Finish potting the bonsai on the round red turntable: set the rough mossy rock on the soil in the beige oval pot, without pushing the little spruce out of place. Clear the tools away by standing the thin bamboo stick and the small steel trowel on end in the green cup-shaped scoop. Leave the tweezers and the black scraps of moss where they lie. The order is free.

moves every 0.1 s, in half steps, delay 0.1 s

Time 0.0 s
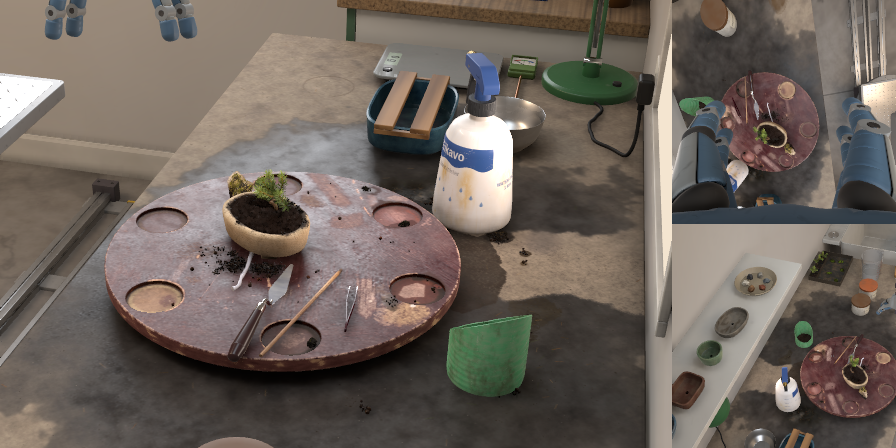C530 R446606539505596473409516538126t518426647i518574647m482574647r482426647e371521611

hold
R508504503500496500500t500504500i500496500m500496500r500504500
R523510509502492498500t500507500i500493500m500493500r500507500
R543522519504486498500t500510500i500490500m500490500r500510500
R556534527504480500500t500510500i500490500m500490500r500510500
R563550537506476501500t500509500i500490500m500490500r500510500
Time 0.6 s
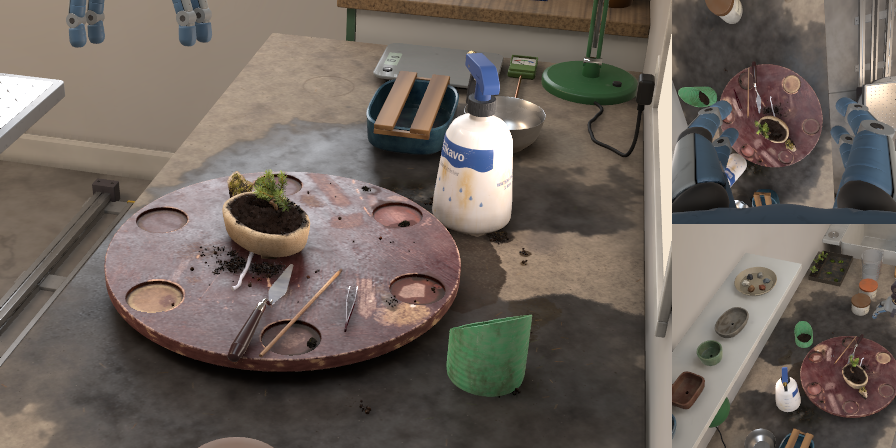C530 R453609542508596475406516531114t518435647i518565647m482565647r482435647e373521610

R562560545508474501500t500507500i500489500m500489500r500511500
R555570552508476501500t500505500i500489500m500489500r500511500
R547574555508476503500t500505500i500489500m500489500r500511500
R541576555511476505500t500506500i500489500m500489500r500511500
R535578556511478505500t500507500i500489500m500489500r500511500
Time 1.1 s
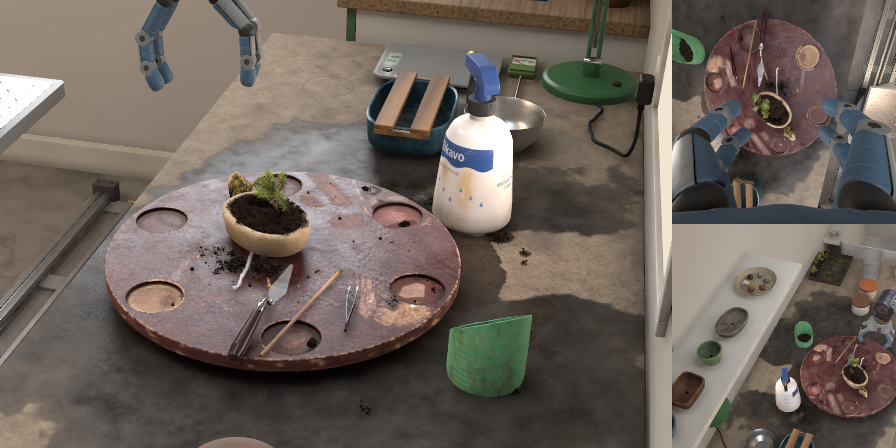C530 R467627555510598484401512510087t518446647i518549647m482549647r482451647e385524606

R527580559511478507500t500508500i500489500m500489500r500511500
R522580562509478507500t500509500i500489500m500489500r500511500
R516580563509480507500t500509500i500494500m500494500r500506500
R510580563509480507500t500509500i500495500m500495500r500505500
R505576560509482507500t500509500i500496500m500496500r500504500
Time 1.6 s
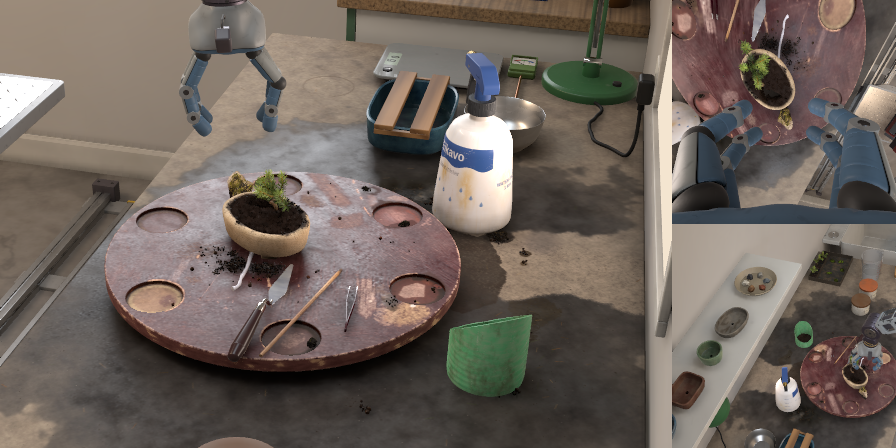C530 R473649572505600494401505491061t518458647i518535647m482535647r482465647e399528603

R499568555509484507500t500505500
R497554543507486505500t500505500
R497538529504490503500t500503499i500496499m500496499r500504499
R496520517t500508498i500488497m500488497r500512497
R499506506t500501500i500499500m500499500r500501500
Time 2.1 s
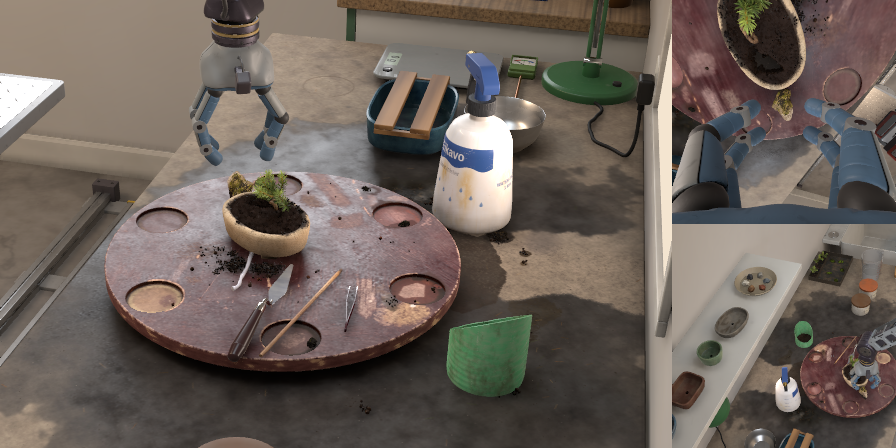C530 R473664583500600500402500479047t518467647i518530647m482530647r482470647e410533603

Rt500501500i500503500m500503500r500497500
R500500500500500502500i500506501m500506501r500494501
hold
hold
R500508500
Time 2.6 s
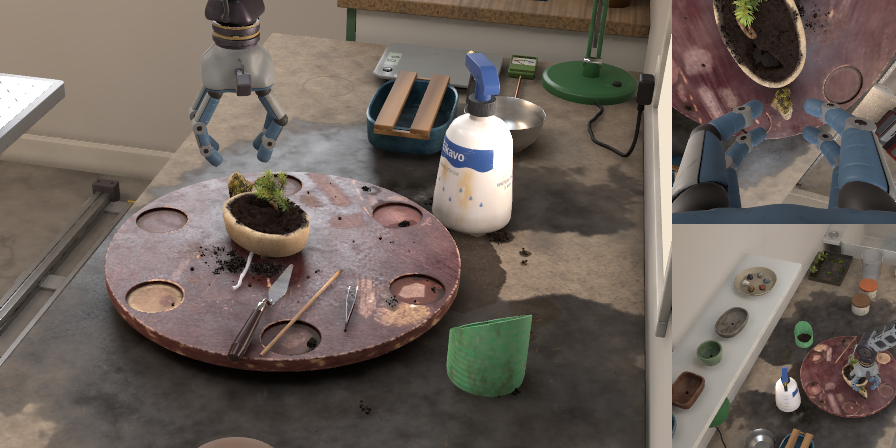C530 R473664584500600500402499479045t518470646i518530646m482530646r482470646e410534603

R500520500
R500534500500498500500
R498542500
R498542500
R498536500
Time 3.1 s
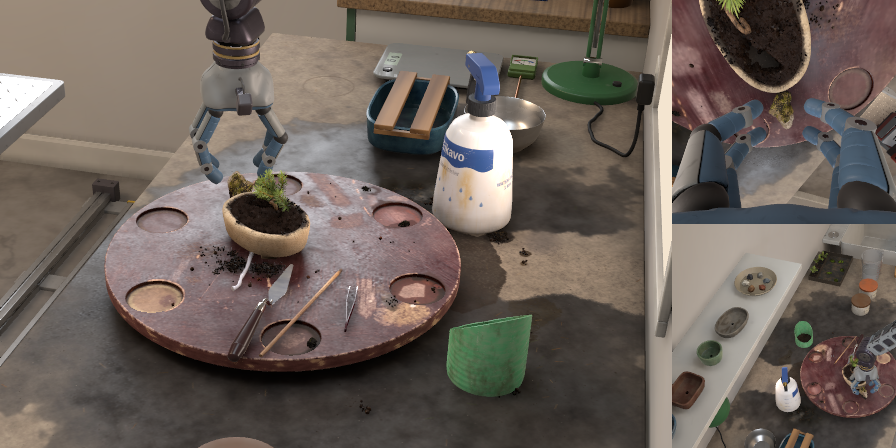C530 R473672584499600500402499478045t518470646i518531646m482531646r482469646e414536602

R500530500
R500526500
R500516500
R500506500
hold
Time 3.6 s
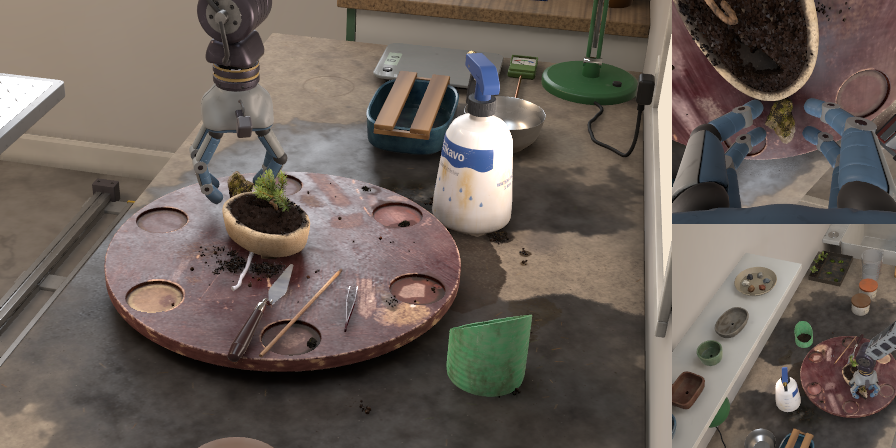C530 R473678584500600500402499478045t518470646i518531646m482531646r482469646e419539601

Rt500501500i500498500m500498500r500502500
Rt500504500i500495500m500495500r500505500
hold
Rt500504500i500495500m500495500r500505500
Rt500504500i500496500m500496500r500504500
Rt500504500i500496500m500496500r500504500
Rt500504500i500496500m500496500r500504500
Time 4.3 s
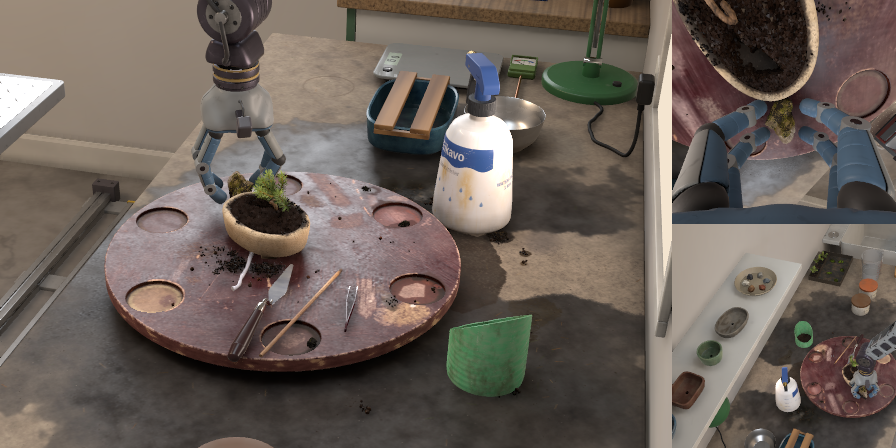C530 R473678584500600500402500478034t518475646i518525646m482525646r482475646e419539601

Rt500504500i500496500m500496500r500504500
Rt500504500i500496500m500496500r500504500
Rt500504500i500496500m500496500r500504500
Rt500504500i500496500m500496500r500504500
Rt500504500i500496500m500496500r500504500
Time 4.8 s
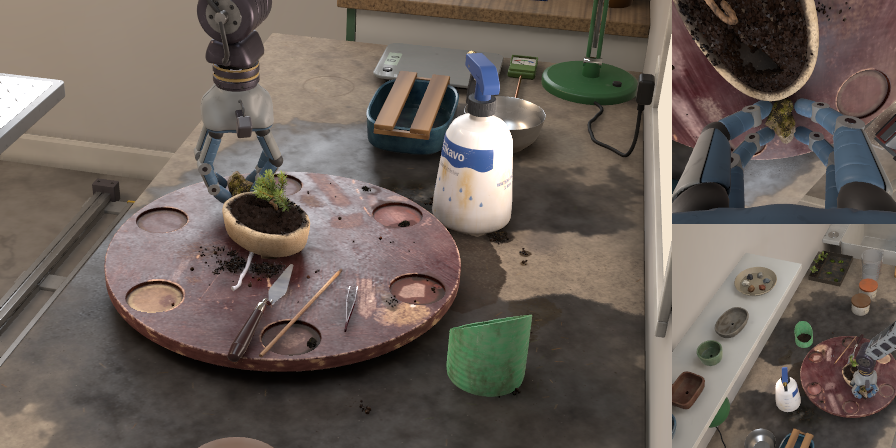C530 R473678584500600500402500478023t518481646i518519646m482519646r482481646e419539601

Rt500499500i500496500m500495500r500504500
Ri500501500m500501500r500504500
Ri500501500r500504500
Rr500505500
Rr500505500
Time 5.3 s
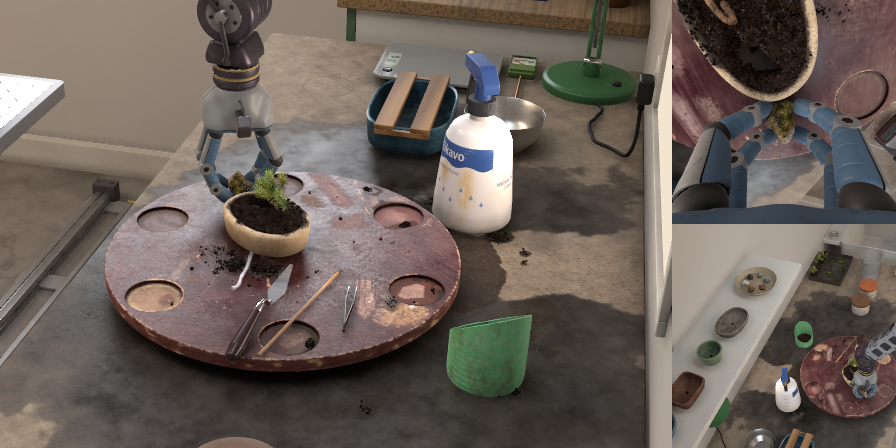C530 R473678584500600500402500478022t518480646i518518647m482518647r482486646e419539601

Rt500501500i500497499m500497499r500501499
Rt500506498i500489496m500489496r500508496
Rt500511496i500482493m500482493r500515492
Rt500511496r500516493
hold
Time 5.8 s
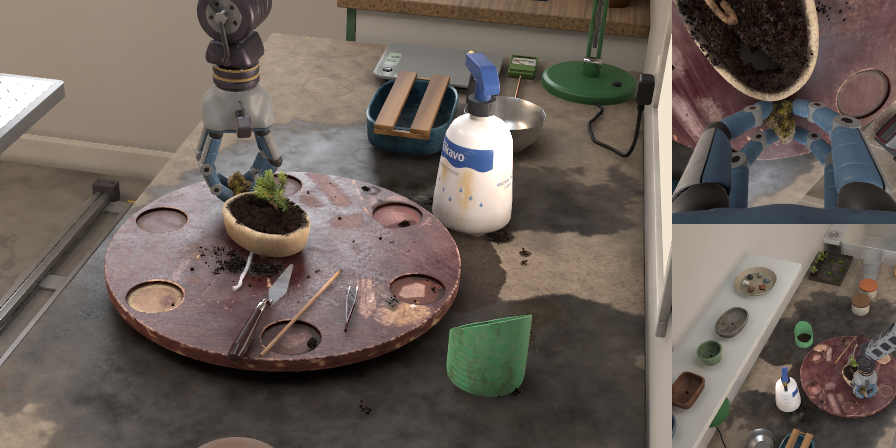C530 R473678584500600500402500478017t519482646i518515646m482516646r482489646e419539601

R500500500t500508497i500489496m500488496r500512495
hold
hold
R500484500
R500466500
R500450500
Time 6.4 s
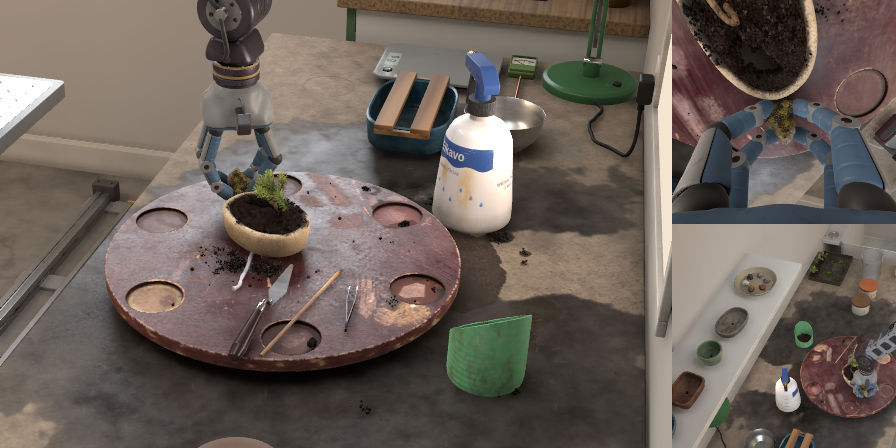C530 R473676584500600500402500478017t519482646i518515646m482516646r482489646e419539601

R502444498500498500500t500509497i500487495m500487495r500513494
R503452492500490500500t500510496i500485494m500485494r500515493
R504468485500482500500t500511495i500484493m500483493r500517492
R506484479500478500500t500512496i500483493m500482493r500518492
R506494479500476500500
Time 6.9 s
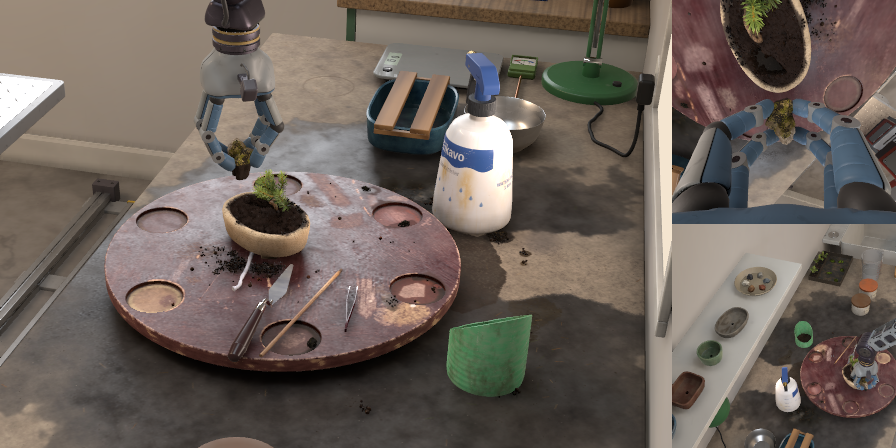C530 R473665582500600500405500469016t519483645i518515646m482516646r482489645e411534602

R507502479500476500500
R507502479500476500500
R505502477500476500500
R506500479500476500500
R506502479500476500500
